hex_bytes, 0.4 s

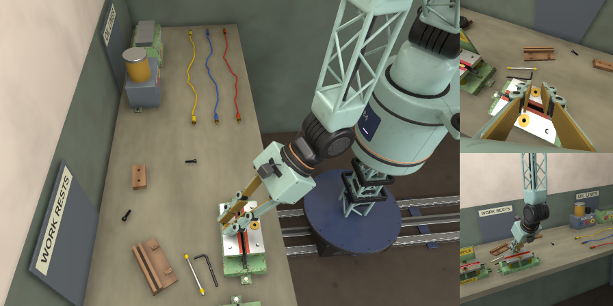R 2 750 394, -62 75 -23, -35 0 94, 25. Base. Camera 849, 0 77 64, 100 0 0

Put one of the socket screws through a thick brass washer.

8187FF7C5800800800C94800800800
